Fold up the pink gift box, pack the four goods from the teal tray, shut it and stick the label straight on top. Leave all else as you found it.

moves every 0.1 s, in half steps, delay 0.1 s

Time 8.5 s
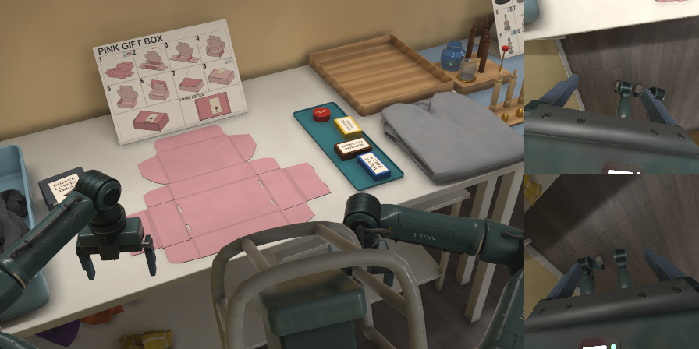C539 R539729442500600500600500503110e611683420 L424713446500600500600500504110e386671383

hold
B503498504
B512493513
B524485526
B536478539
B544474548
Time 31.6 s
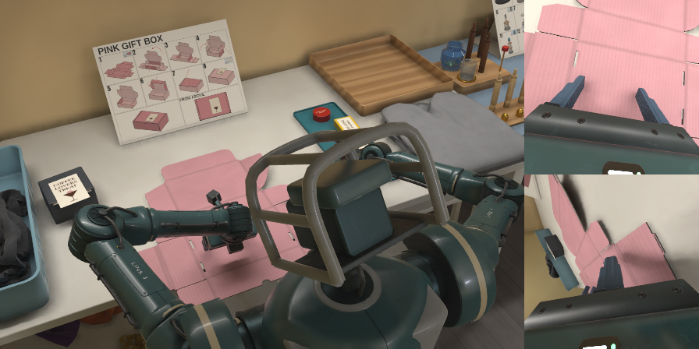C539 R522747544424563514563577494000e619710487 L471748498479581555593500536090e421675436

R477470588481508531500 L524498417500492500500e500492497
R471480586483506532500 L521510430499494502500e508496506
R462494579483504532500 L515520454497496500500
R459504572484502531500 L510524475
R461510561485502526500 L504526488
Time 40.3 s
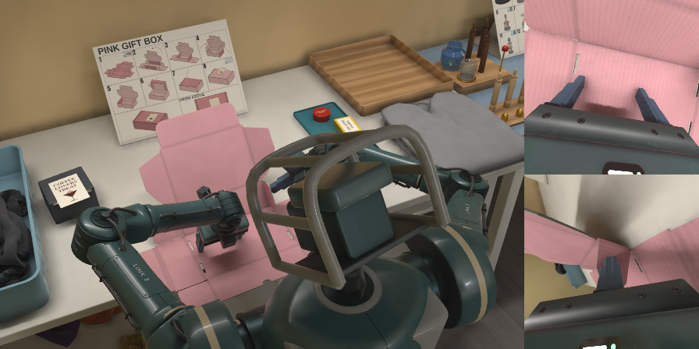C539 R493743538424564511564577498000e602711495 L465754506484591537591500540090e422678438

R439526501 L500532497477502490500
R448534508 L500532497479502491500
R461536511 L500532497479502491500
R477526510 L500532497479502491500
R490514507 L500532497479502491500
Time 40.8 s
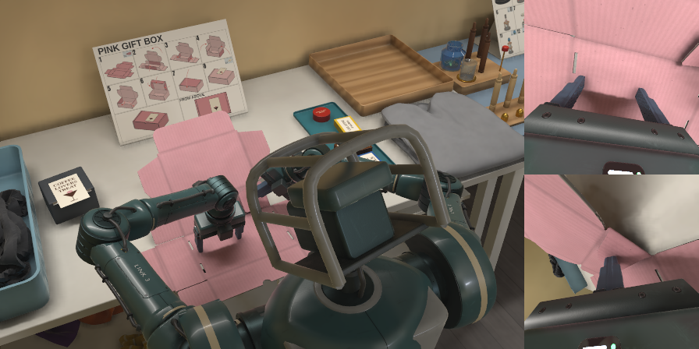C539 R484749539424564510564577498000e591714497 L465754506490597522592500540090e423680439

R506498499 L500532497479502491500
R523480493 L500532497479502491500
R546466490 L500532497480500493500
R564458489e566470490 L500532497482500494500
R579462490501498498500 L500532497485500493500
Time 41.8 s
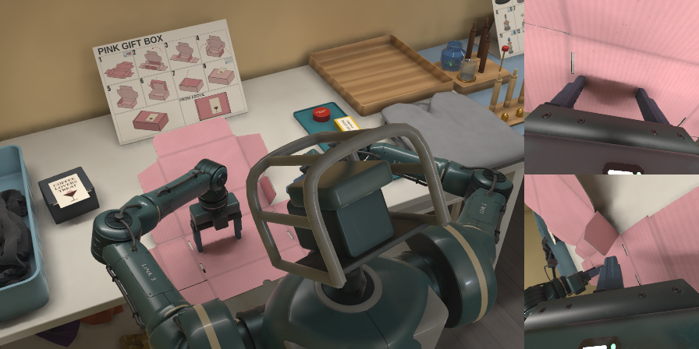C539 R512738529427568509568571516000e618706489 L465755506500600501592500540090e427684443

R548508441519474485500
R537514425514480485500
R528522411509488485500
R523530402505494484500
R518536395503498482500
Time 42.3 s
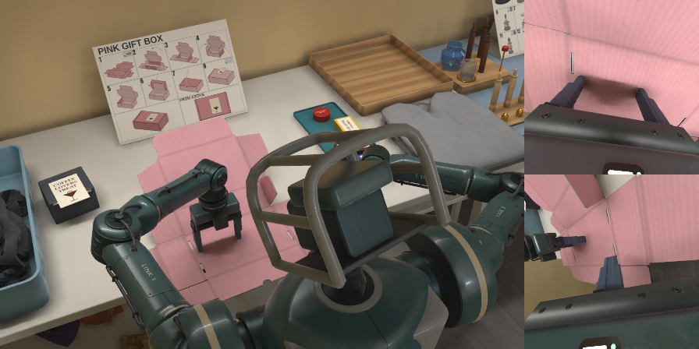C539 R522743505437577507574557535000e628703482 L465755506500600501592500540090e427684443

R511538397504500485500
R499546400505500491500
R484554409504502495500
R473562426505504504500e475538509
R467568452507508510500
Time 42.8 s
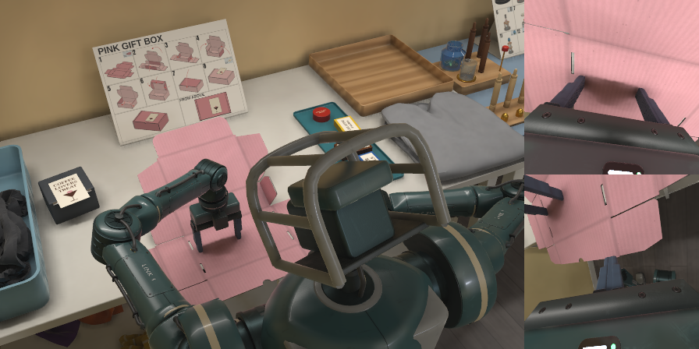C539 R520754482441580511577552536000e627709481 L465755506500600501592500540090e427684443

R466566479507510513500
R464560500509510515500
R466548514510508513500
R470528522507508510500
R479510521
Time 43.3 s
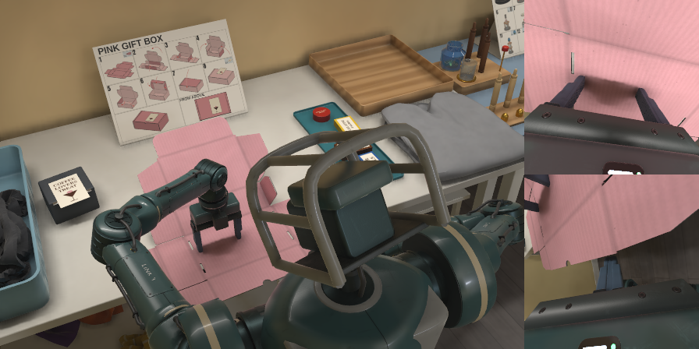C539 R511768481433571522574558535000e622722480 L465755506500600501592500540090e427684443

hold
R498502506
hold
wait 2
R499488504
R498472506
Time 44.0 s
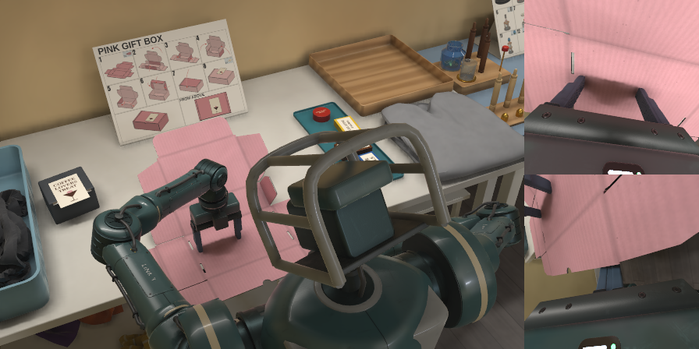C539 R510768482433571523574558534000e621722481 L465755506500600501592500540090e427684443

R494458508
R493448512498498499500
R489442517494494495500
R486440525489488489500
R483440532484484485500
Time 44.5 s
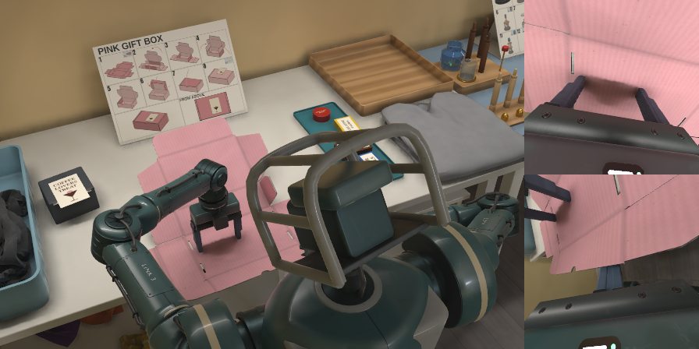C539 R509755485435573519574557534000e619714486 L465755506500600501591500540090e427684443

R479446540482484484500 L500530497497502500500
R473456548482484481500
R470464555483484479500
R468480558485486481500
R468494561488488483500
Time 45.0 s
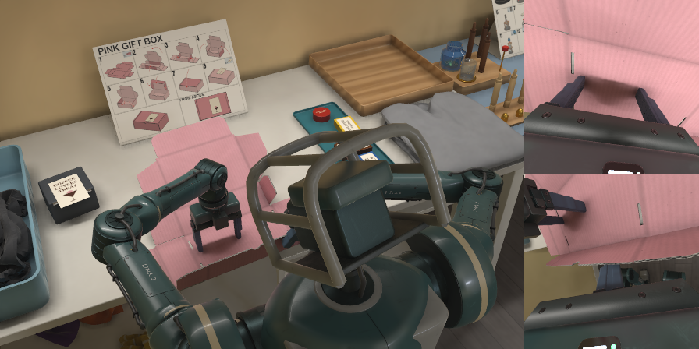C539 R504744496447585498579550536000e606706495 L465755506500600501591500541090e427684443

R474508553494494488500
R481514541498498493500
R502508514498498496500e499494502
R523498490498498496500e521490496
R548500474498498493500e540486491
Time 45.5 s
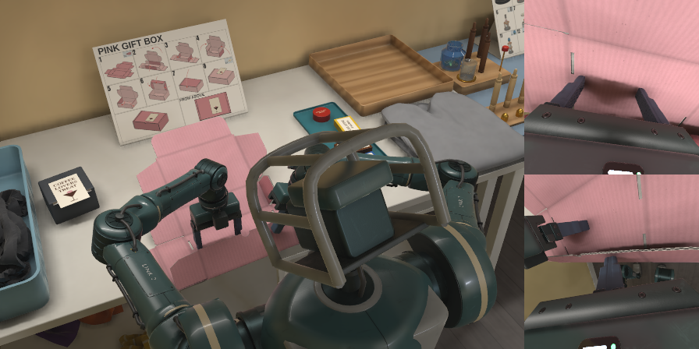C539 R502744503455589490581545538000e600704497 L465755506500600501591500541090e427684443

R563506468497498490500e549490485
R570518468496496489500
R572526475495496491500
R572534492495496491500
R568538510496498492500
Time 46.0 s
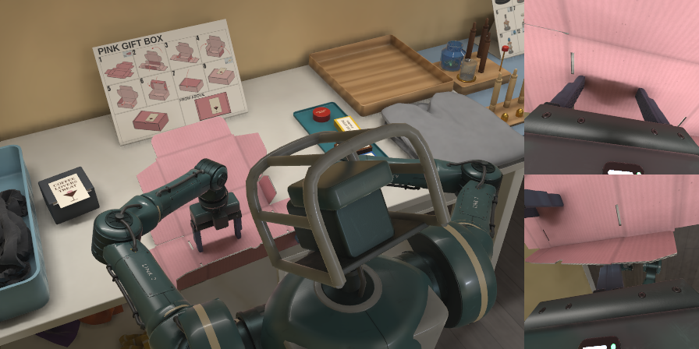C539 R518747496461591487583541539000e614703491 L465755506500600501591500541090e427684443

R555534520496498492500
R540526521
R520514513
R506506505500500497500
R500502503
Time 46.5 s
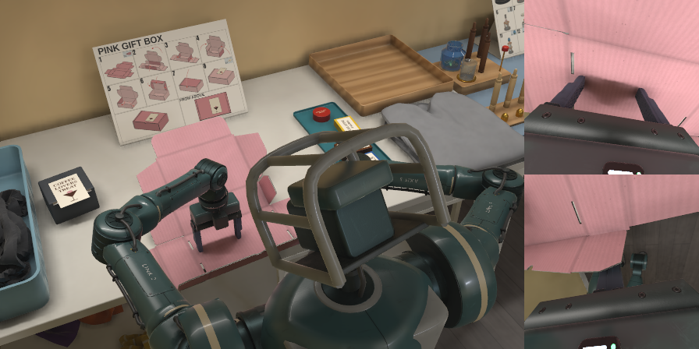C539 R529753499465592484584538539000e620704488 L465755506500600501591500541090e427684443

hold
hold
hold
R498502503
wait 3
R497498518500498500500
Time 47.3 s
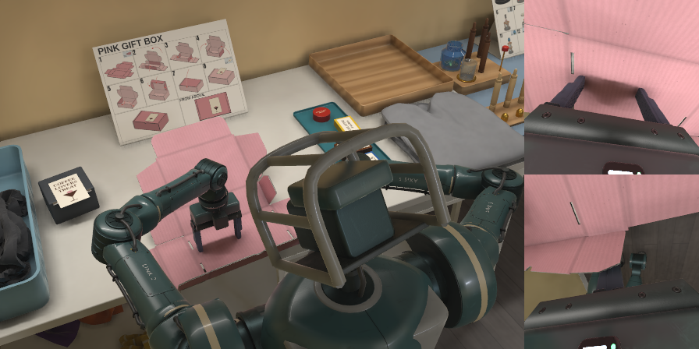C539 R529753499466593484584537539000e620704488 L465755506500600501591500541090e427684443

R493492535
R485482549499498502500
R474474553
R459472547
R447472532
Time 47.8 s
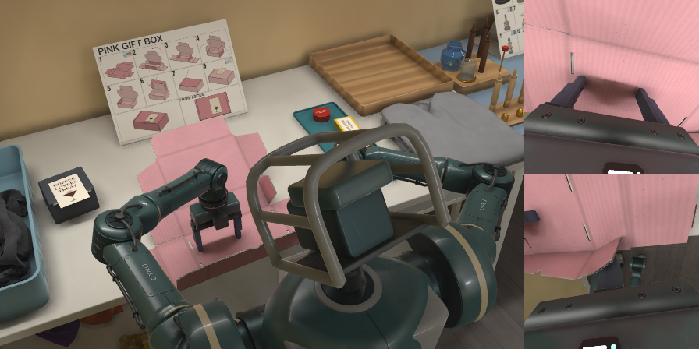C539 R524748510466593484583538540000e612703492 L465755506500600501591500541090e427684443

R438478515
R434484500
R438494482
R443502466500500500500
R454512452e471500508
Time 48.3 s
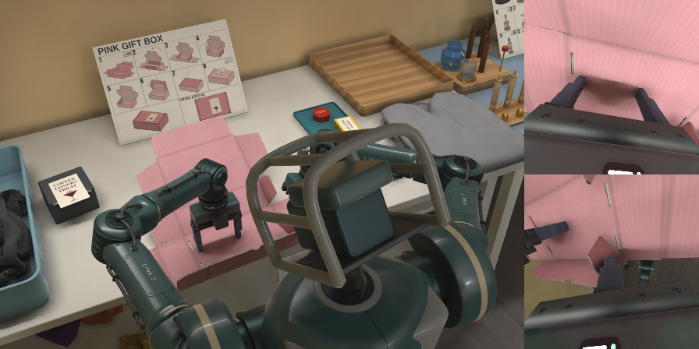C539 R507745507466593484583537540000e598703498 L465755506500600501591500541090e427684443

R468522447
R481526453
R491524463
R496514482
R499508494
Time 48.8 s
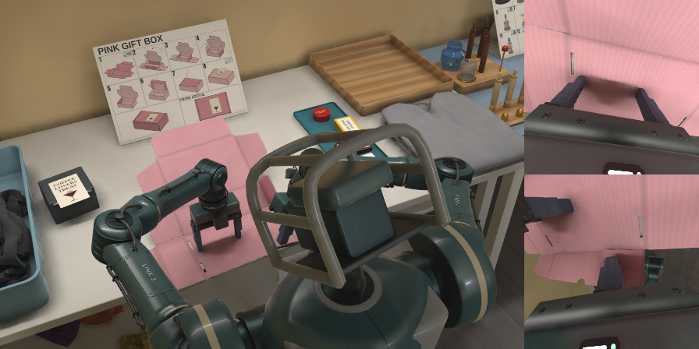C539 R503749497466593484583538540000e596704498 L465755506500600501591500541090e427684443

hold
hold
R504492518500500497540
R510482536501500496500
R520468553502500494500
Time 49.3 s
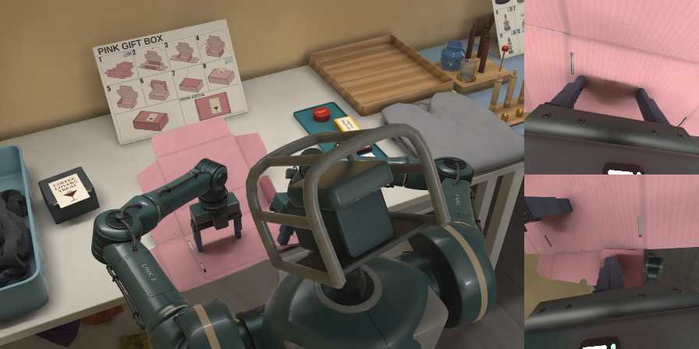C539 R505746501468593484584536541013e596703498 L465755506500600501591500541090e427684443

R529462560505500491500
R543462559507500485500 L499526494
R548464555510500480500 L500524493
R519466560511504476500 L504520488497508500500
R477468569512506471500 L505518484497512500500
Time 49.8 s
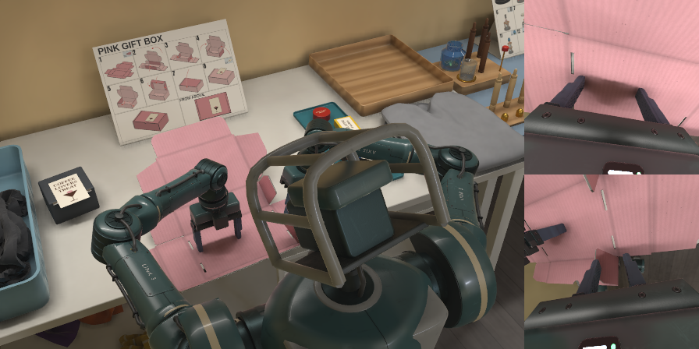C539 R514737515481598491589521541040e595695499 L465755506500600501592500540090e427684443

R449472572512506471500 L507522480497514500500
R443480574512508474500 L507526480497512500500
R447502572509506482500 L505530484497510500500
R455526569503502490500 L504532485
R472544546498500496500
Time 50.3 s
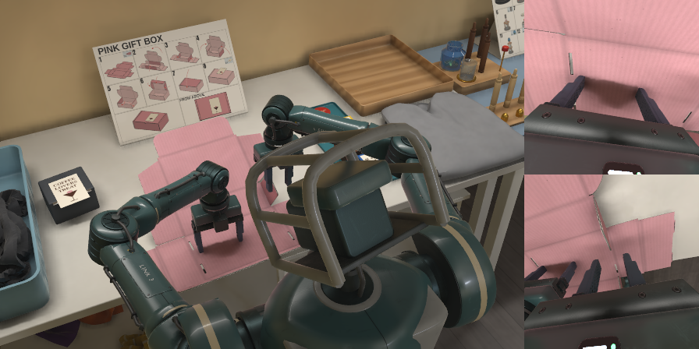C539 R502734534500600498593500538040e567688501 L466755505500600502595500532090e426684442

R484552523497500498500
R493548510497500498500
R496534505496500499500
R498520503
hold
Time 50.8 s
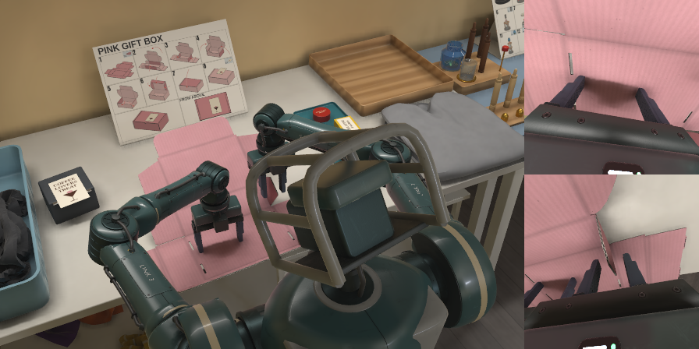C539 R500744537502600495593500538040e562693500 L466755505500600502595500532090e426684442

hold
hold
R495502506500498500460
R491502511500496500500
R490502513500494500500
R492502514500494500500
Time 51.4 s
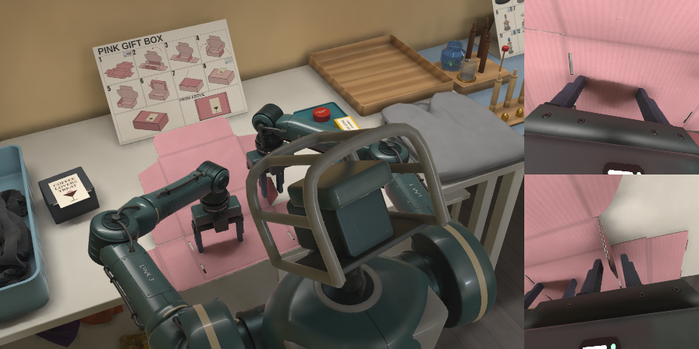C539 R499744539502600495592500540023e559692499 L466755505500600502595500532090e426684442

hold
R498500503500498500500
hold
hold
hold
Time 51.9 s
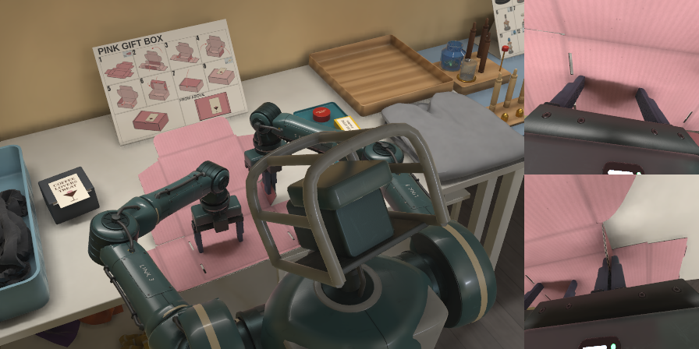C539 R498744540502600495591500542002e558692499 L466755505500600502595500532090e426684442

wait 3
L503532487
Le500506500
hold
hold
R499500494506500502507
R501500483514500505500
R508504471521500509500
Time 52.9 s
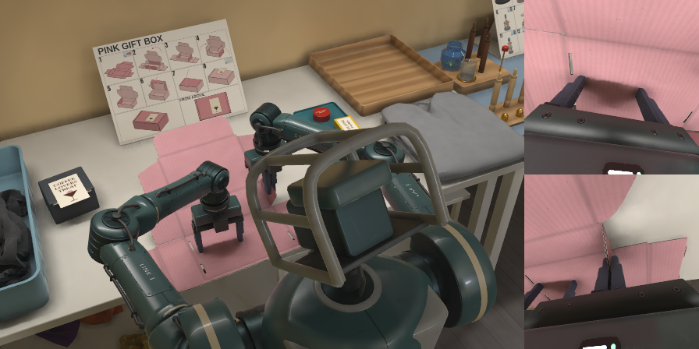C539 R498744539501600499591499542002e563692500 L466755505500600502595500532090e426683442

R511510463526500512500
R515520461526498515507
R514528463525498514500
R509534469520498510500
R506538476514498508500
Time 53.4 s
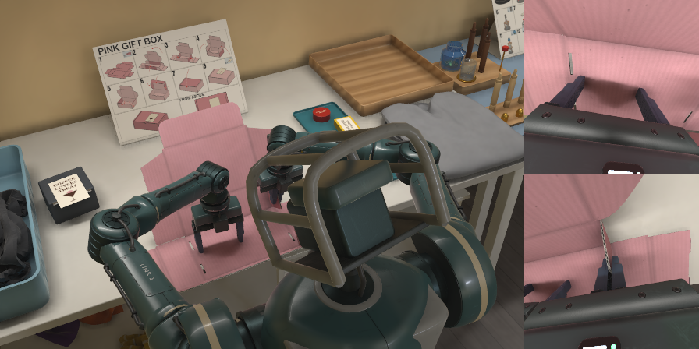C539 R502747531489596525591499541003e581694501 L466755504500600502595500531090e426683442

R501542486508498506500
R496546492
R493546500
R492546501497498500500
R490546503
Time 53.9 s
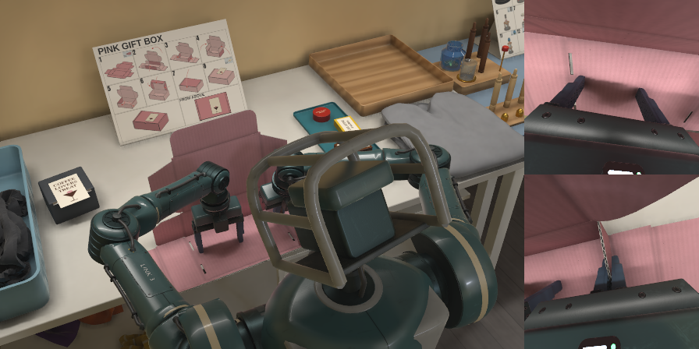C539 R503753528487594532591499541003e584698501 L466755504500600502595500531090e426683442

R492536501
R492530501
hold
hold
R492534501497496500490 L503518490496500499460
R492538501 L500500490496500499460
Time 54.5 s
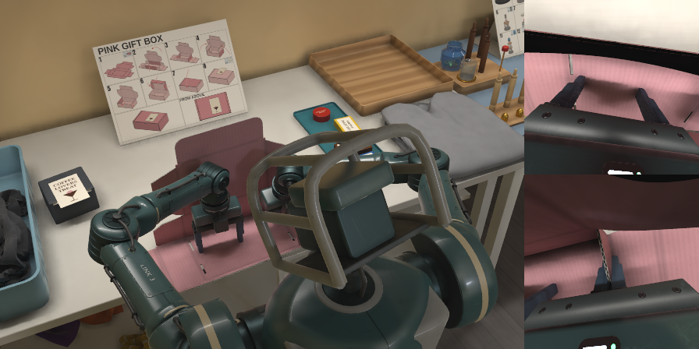C539 R502755528486594532591499541003e584699501 L466755504500600502595500532090e426683442

L489480491499496502460
R494538501497498500500 L471456495506490502460
L449454491514484498460
L431464487520482493460e437474434
L421478485524488486460
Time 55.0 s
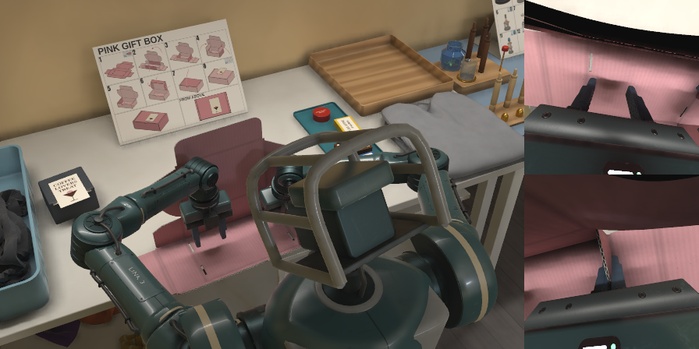C539 R502755528486594532591499541002e584699501 L457746501500599511591495541047e417678433

L419486481526494480460
L417492479527498475462
L419494483528498474500
L416500494528496474500
L414508504528494476500
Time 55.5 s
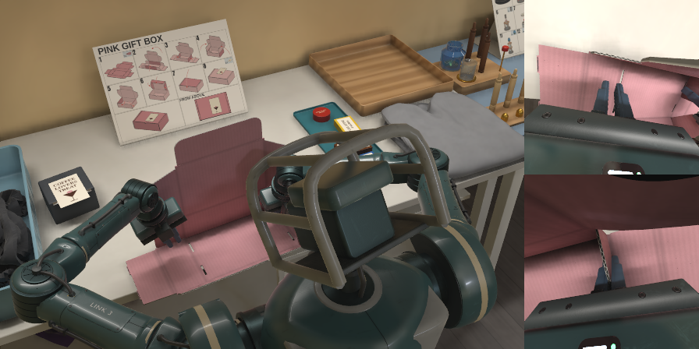C539 R502755528486594532591499541002e584699501 L435742496520591536585465539002e399685406

L421514517527492478500
L428518531526492480500
L445524551521492483500e500530503
L469528570515494487500e510524533
L505522569510496490500e514518544
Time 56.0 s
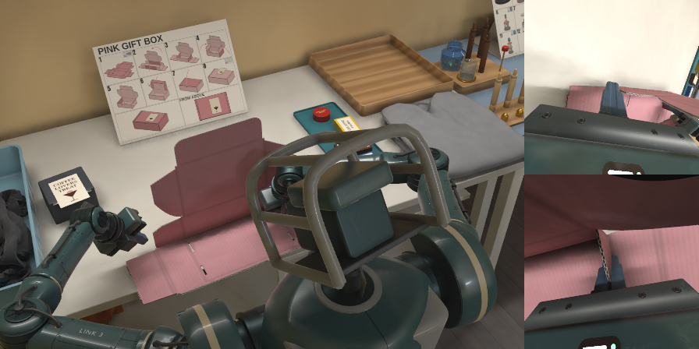C539 R502755528486594532591499541002e584699501 L420746506532577555575444535000e398693402

L528514552506498495500e512508540
Re496512499 L543506520
L541504489e498494493
L540502465e489492469
L539508452
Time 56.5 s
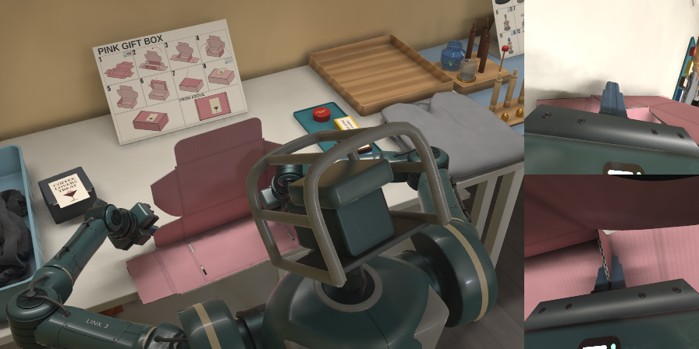C539 R502755528486594532591499541002e583698501 L429748508533574558573441534000e398693404

L550504458
L559502470500500500500
L568502484502498501500
L570502498502496504500
L568502517502496507500
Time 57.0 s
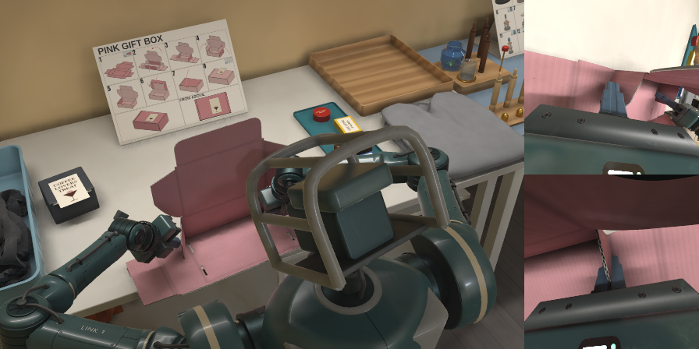C539 R502755528486594532591499542002e584699501 L446747501530574560574442534000e397691401

L561504532503496510500
L549506548
L536504558500498503500e527498564
L520504559e524498551
L508504549e519500537
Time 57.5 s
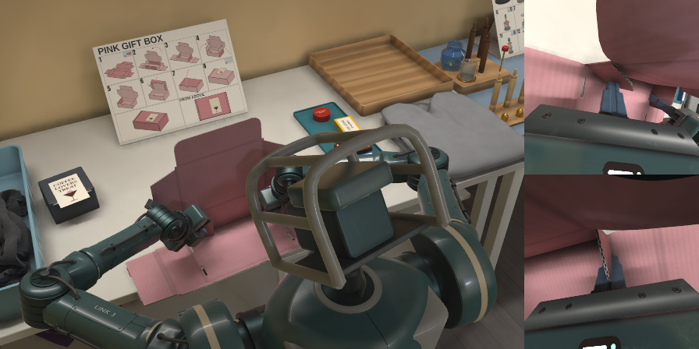C539 R502755528486594532591499542002e583698501 L457748513525575562576445535000e404689417

L499506527e509502517
L496502515e504496505
hold
hold
L489500484
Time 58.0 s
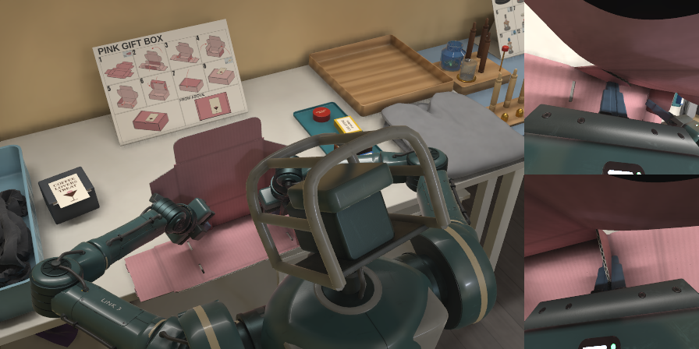C539 R501755528486594533592500540002e583699501 L457748515526575562576445535000e405689419

L483502459
L473504436500500497500
L462502425498502496500
L446500423495506496500
L439498425493512500500
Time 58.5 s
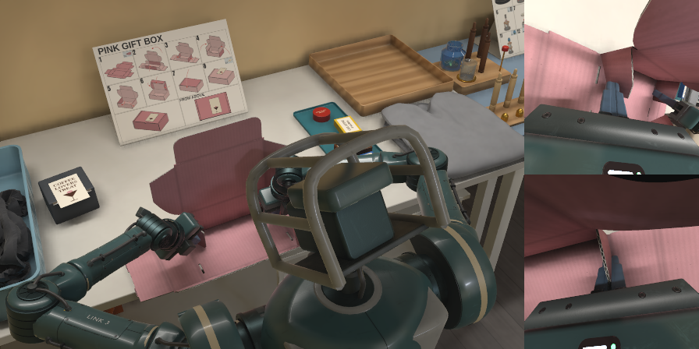C539 R501755528486594533592500540002e583699501 L449747499528575561576444534000e398690402

L447494421493520510500e482488413
L462490418493524520500
L472488415490528525500
L473492414491528528500
L486504423495530526500
